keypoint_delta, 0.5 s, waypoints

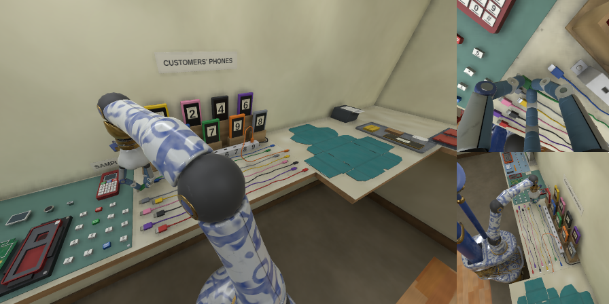R -277 376 360, -3 100 -1, 82 3 57, 10, tips 0 -23 146, 8 2 146, -8 3 146. Base. Head -26 35. Camera 416, 0 57 82, 100 0 0

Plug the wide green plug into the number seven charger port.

R546471491487496542477493541t500514494i481491487m520490487 B500500500
